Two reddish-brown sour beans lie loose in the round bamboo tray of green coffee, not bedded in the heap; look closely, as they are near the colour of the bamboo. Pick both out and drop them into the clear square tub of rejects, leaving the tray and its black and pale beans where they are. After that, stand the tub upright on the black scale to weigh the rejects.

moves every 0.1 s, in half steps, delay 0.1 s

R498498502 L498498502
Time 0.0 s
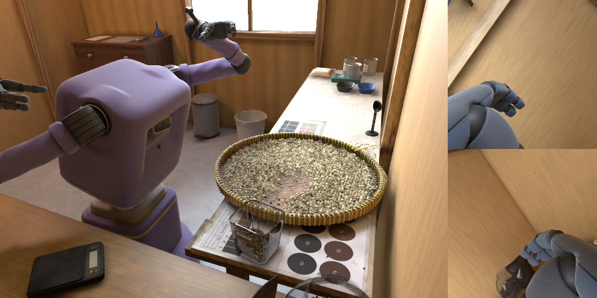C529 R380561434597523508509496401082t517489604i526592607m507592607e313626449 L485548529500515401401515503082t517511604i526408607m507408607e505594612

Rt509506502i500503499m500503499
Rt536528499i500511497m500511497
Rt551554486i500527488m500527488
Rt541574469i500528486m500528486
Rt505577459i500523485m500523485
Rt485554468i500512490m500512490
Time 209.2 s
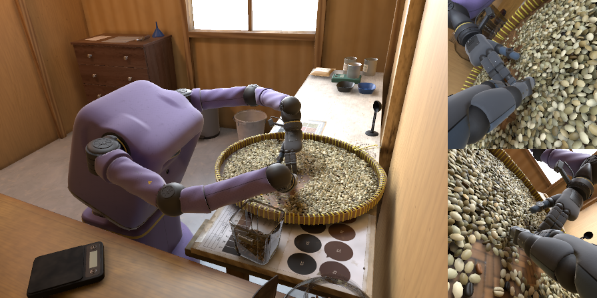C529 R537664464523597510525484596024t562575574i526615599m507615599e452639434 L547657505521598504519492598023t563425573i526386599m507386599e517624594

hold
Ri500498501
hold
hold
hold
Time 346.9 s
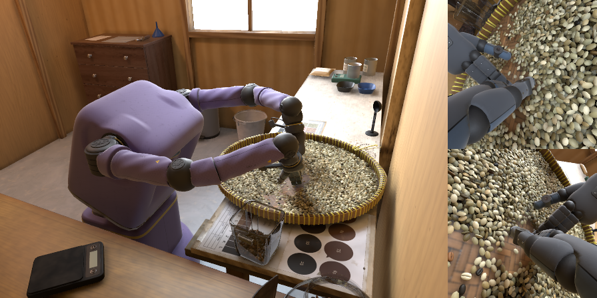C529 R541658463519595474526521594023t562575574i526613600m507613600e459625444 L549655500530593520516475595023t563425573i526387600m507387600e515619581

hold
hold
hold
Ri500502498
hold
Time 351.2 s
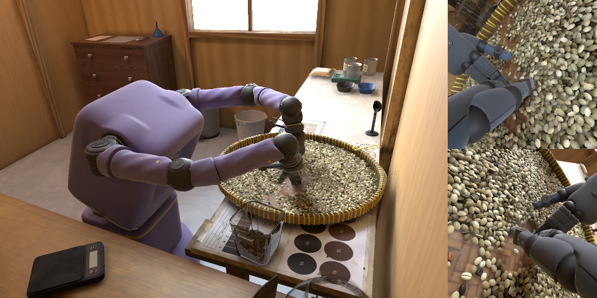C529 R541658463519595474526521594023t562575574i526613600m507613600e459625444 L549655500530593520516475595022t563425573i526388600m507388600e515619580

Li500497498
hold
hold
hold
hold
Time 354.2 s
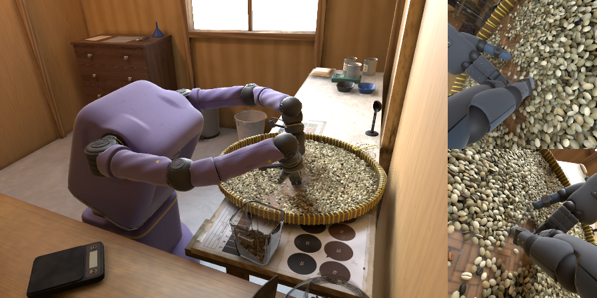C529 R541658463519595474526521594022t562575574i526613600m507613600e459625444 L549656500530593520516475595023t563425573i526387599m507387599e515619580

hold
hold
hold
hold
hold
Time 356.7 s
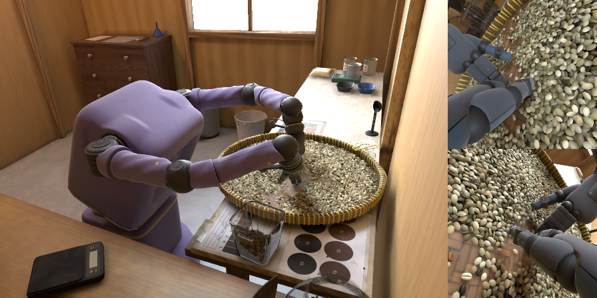C529 R541658463520595478526517595024t562575574i526615599m507615599e458626443 L549656500528595514517481597024t563425573i526386600m507386600e515620583

R496496500504500498500i500501499 L500498502494500501500
R496496500504500500500i500501500m500499501 L500498502496500502500i500500499
Ri500499501 L498498504496500502500i500501500
hold
hold
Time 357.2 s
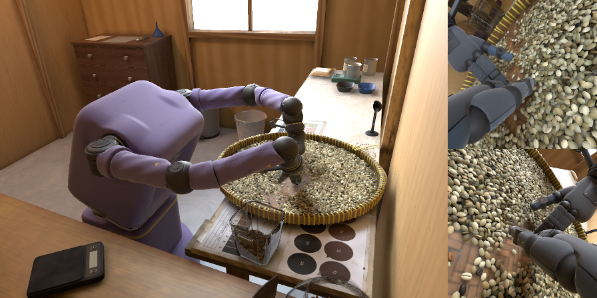C529 R541657462520596481526513596024t562575574i526614599m507614599e458627442 L549656500527596509518486597023t563425573i526386599m507386599e516621586

hold
hold
hold
hold
hold
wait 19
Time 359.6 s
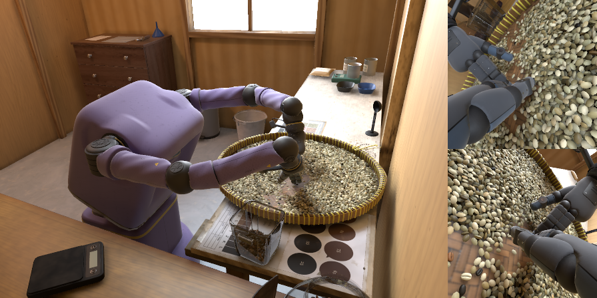C529 R541657462520596481526513596023t562575574i526614600m507614600e458627442 L549656500527596508518486597023t563425573i526386599m507386599e516621586

R496494498498500500500 L498494502502500498500
R495494493496500500500 L499492506506500497500
R493494491496500500500 L499490506508500497500
R493494491496500502500 L497492506508500499500
hold
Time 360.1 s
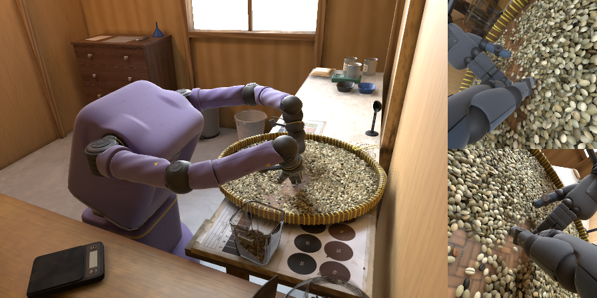C529 R541657461520596479526516595023t562575574i526614600m507614600e458626442 L549655501528595513517482597023t563425573i526386599m507386599e516620585

L498496502502500500500
hold
hold
hold
hold
hold
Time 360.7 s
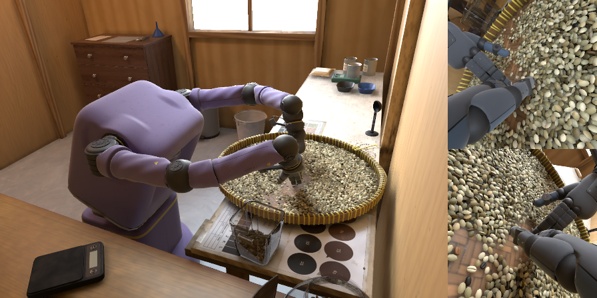C529 R541657460520596478525517595023t562575574i526614600m507614600e458626442 L549655501528595514517480596023t563425573i526386599m507386599e515619584

hold
R497494506492500501500 L496496498504500498500
R497492510484500502500 L494496495510498497500
R499490510482500502500 L495496493514500495500
R499492508484500502500 L495494491514500497500
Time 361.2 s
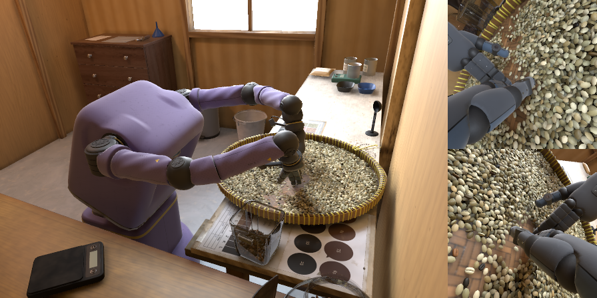C529 R541656461519594471525524594023t562575574i526614600m507614600e459624444 L549655501530593520516475595023t563425573i526386599m507386599e515618582

R497494508486500503500e510484525 L495494491512500497500
R497496506490500503500 L496494496508500497500
R500496504 L500494498504500498500
R502500500 L504498498
hold
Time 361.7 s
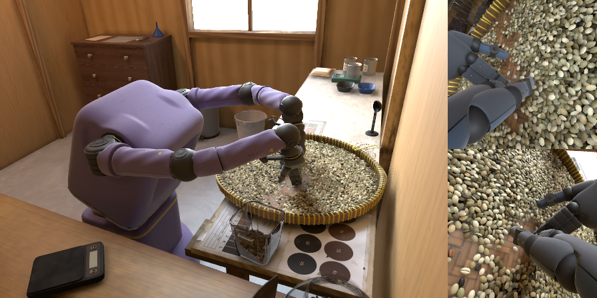C529 R542655462516591462524533591023t562575574i526614600m507614600e460621448 L549654499531591527516467593023t563425573i526386599m507386599e512616575

hold
hold
hold
R494498501
hold
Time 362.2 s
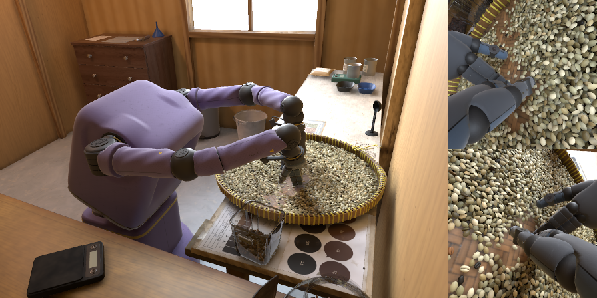C529 R542655462517591462524533591023t562575574i526614600m507614600e461621449 L549654499531591527516467593023t563425573i526386599m507386599e512616575

hold
hold
hold
R496498504 L496498502
hold
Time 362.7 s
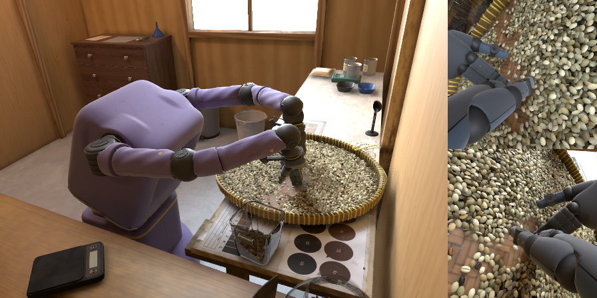C529 R542655462517591462524533591023t562575574i526614600m507614600e461621449 L549654499531591527516467593023t563425573i526386599m507386599e512616575

R496498504
L498500500
R496498504
L496498500
R498498504 L496498500
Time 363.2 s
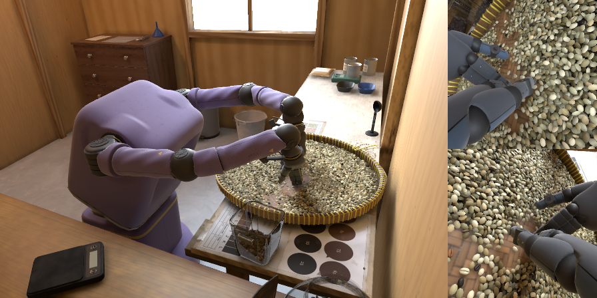C529 R542655463517591462524533591023t562575574i526614600m507614600e461621449 L549654499531591527516467593023t563425573i526387599m507387599e512616575

Li500500501
R496498502502500498500 L498498500498500500500
R494500499506500499500 L498500502496500502500
R494500497510500497500 L498502504492500501500
R496500496512502497500 L497504506488500503500i500500499
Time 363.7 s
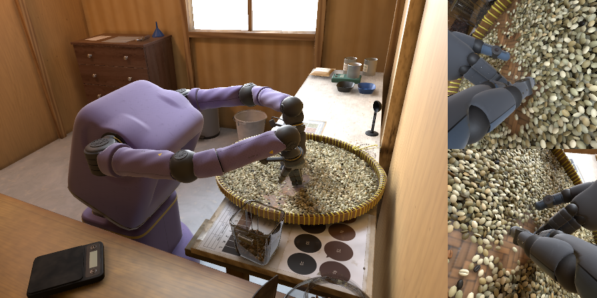C529 R542656463517592465525530592022t562575574i526613600m507613600e460622448 L549654498531592525516469594022t563425573i526387601m507387601e513617575

R496502496514502497500 L497506508486500503500
R494506497516500496500 L499506508484500504500
R494506495518500496500 L499506506482500504500
R494506495518500496500 L497506506480500504500
R494506497521500494500 L497506506478500504500
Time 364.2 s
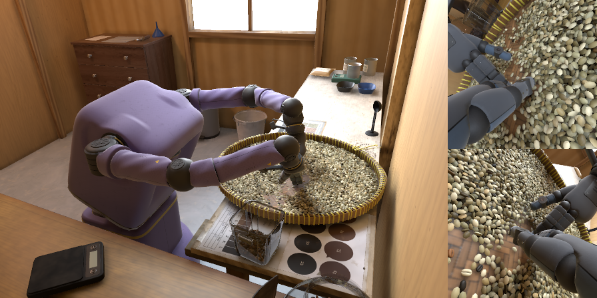C529 R542658462520596480526515595023t562575574i526613600m507613600e458625444 L549657499527596510517485597022t563425573i526387600m507387600e515621584

R494506495523500494500 L499508506478500504500e507524529
R496508496522500496500 L500506504479500506500
R496506498520500496500 L499506506479500506500
R496504500521500494500 L498504504480500504500
R496502500521500494500 L498502502480500504500
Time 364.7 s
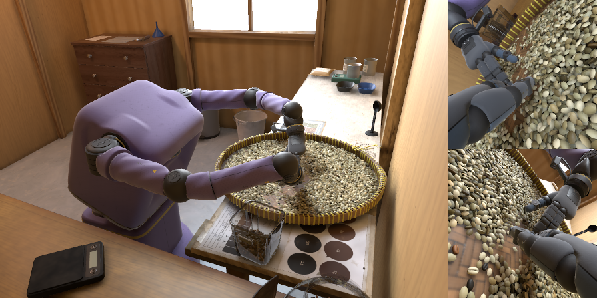C529 R542660461525597500526494596023t562575574i526613600m507613600e456631439 L550660500523597490517506598023t563425573i526387600m507387600e517627593

R496502500516500496500 L498502502484500504500
R496500502510500499500 L498500502488500503500
R496496502506500499500
hold
hold
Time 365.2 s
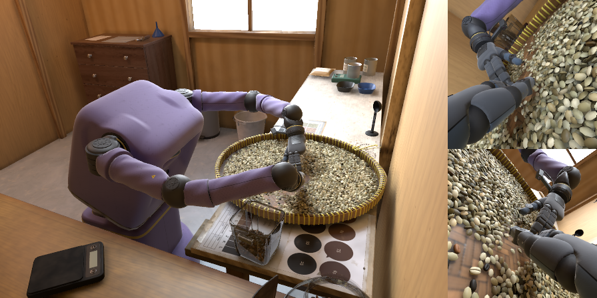C529 R542661461527596511526482595023t562575574i526613600m507613600e455635438 L550660500520596479517518597023t563425573i526387600m507387600e517633598

hold
R496492502488500503500 L498490502510500497500
R496486500477500506500 L498484502523500494500
R494482499471500505500 L498482502529500493500
R494486499469500507500 L498486500531500493500
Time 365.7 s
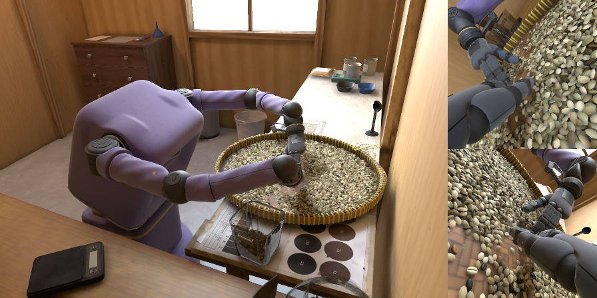C529 R542659461525597500526493596023t562575574i526613600m507613600e456633439 L550658500523597490518506598023t563425573i526387600m507387600e517629595

R498486504469500507500 L498486498531500493500
R497486508469500507500 L496484496531500493500
R497486508471500505500 L494484495529500493500
R497488508473500506500e515472532 L497486494525500494500e483472444
R497490510478500504500 L499490494523500494500
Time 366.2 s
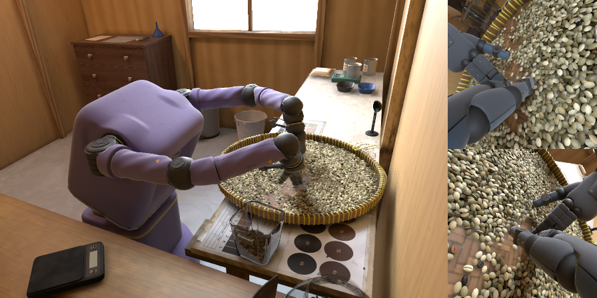C529 R542656461519594473525522594023t562575574i526613600m507613600e459625444 L549655500529594517517477596023t563425573i526387600m507387600e515620582

R497490510482500502500 L497490494518500496500
R497494506490500503500 L494494495510500497500
hold
R496500502 L498498502
hold
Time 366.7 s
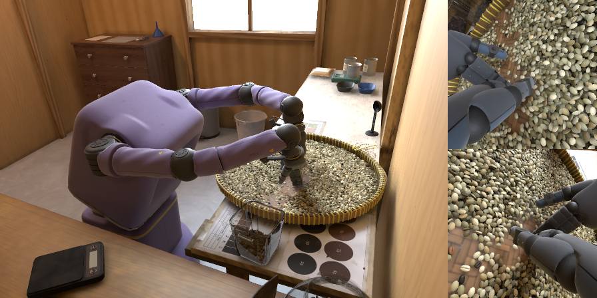C529 R542655462516591462525534591023t562575574i526613600m507613600e461621449 L549654499531591528516466593023t563425573i526387600m507387600e512616574

R496498502
hold
hold
hold
hold
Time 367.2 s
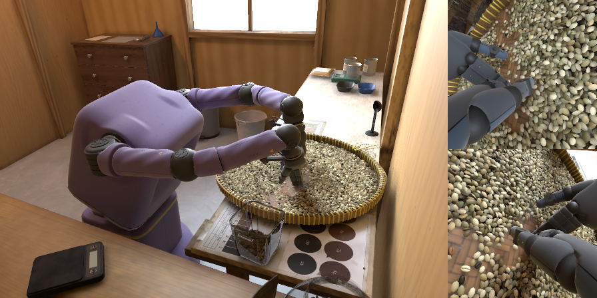C529 R542655462516591462525533591023t562575574i526613600m507613600e461621449 L549654499531591527516466593023t563425573i526387600m507387600e512616574

hold
hold
hold
hold
hold
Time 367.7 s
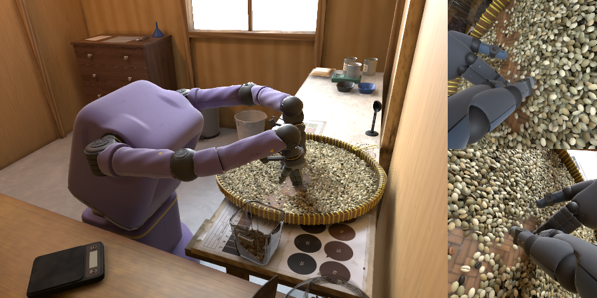C529 R542655462516591462525533591023t562575574i526613600m507613600e461621449 L549654499531591527516466593023t563425573i526387600m507387600e512616574

Li500499500
hold
hold
hold
hold
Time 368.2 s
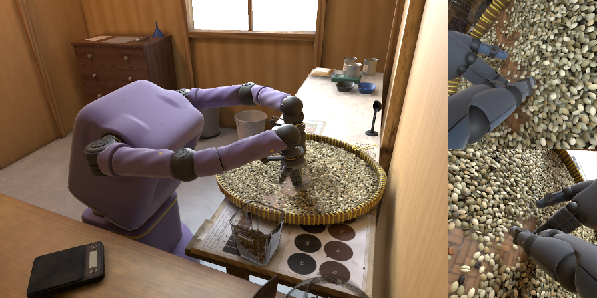C529 R542655462516591462525533591023t562575574i526613600m507613600e461621449 L549654499531591527516466593023t563425573i526386600m507386600e512616574

hold
hold
R496498504 L496498500
L496498498i500501500
R496498504
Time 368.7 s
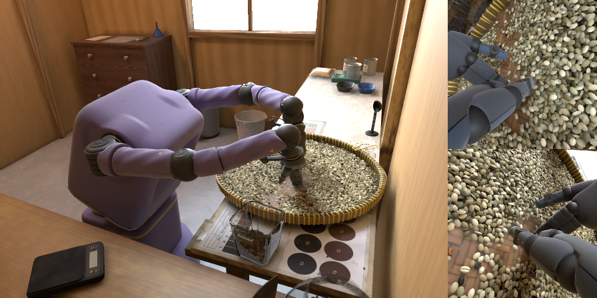C529 R542655462516591462525533591023t562575574i526613600m507613600e461621449 L549654498531591527516466593023t563425573i526386600m507386600e512616574

R497496506 L496498498
hold
hold
Li500499500
R496498502
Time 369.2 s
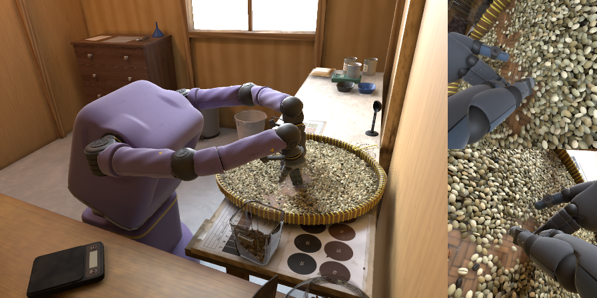C529 R542655463516591462525533591022t562575574i526613600m507613600e461621449 L549654498531591527516467593022t563425573i526387600m507387600e512616573

Ri500501499 Li500499499
hold
hold
hold
Li500498499
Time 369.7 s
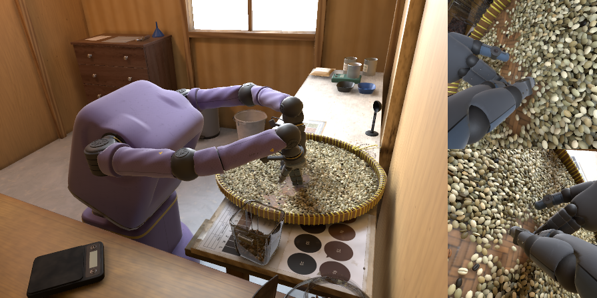C529 R542655463516591462525533591022t562575574i526613600m507613600e461621449 L549654498531591527516467593022t563425573i526387600m507387600e512616574

hold
hold
hold
Ri500502498
hold
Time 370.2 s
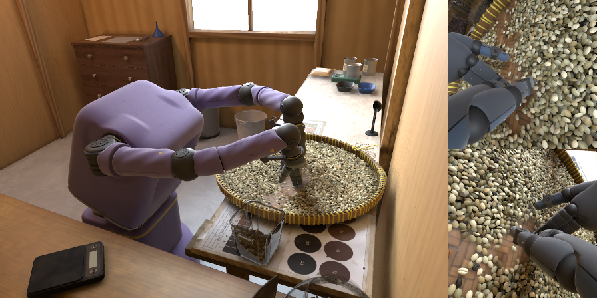C529 R542655463516591462525533591022t562575574i526613600m507613600e461621449 L549654498531591527516467593022t563425573i526387600m507387600e512616574

Li500498498
hold
hold
Ri500502498
hold
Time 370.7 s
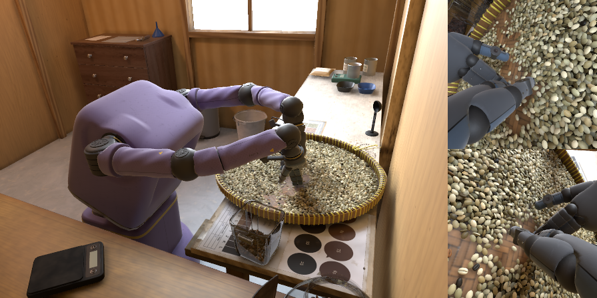C529 R542655463516591462525533591022t562575574i526613600m507613600e461621449 L549654498531591527516467593022t563425573i526387600m507387600e512616574

hold
Ri500503498
hold
Li500497498
hold
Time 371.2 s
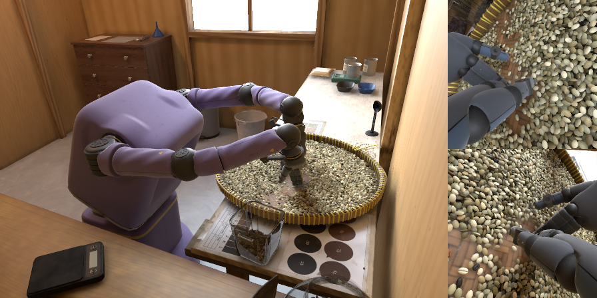C529 R542655463516591462525533591022t562575574i526613600m507613600e461621449 L549654498531591527516467593022t563425573i526387600m507387600e512616574

hold
hold
hold
hold
hold
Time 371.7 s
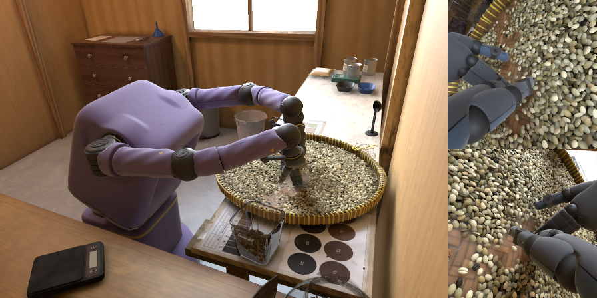C529 R542655463516591462525533591022t562575574i526613600m507613600e461621449 L549654498531591527516466593022t563425573i526387600m507387600e512616574

hold
hold
hold
hold
hold
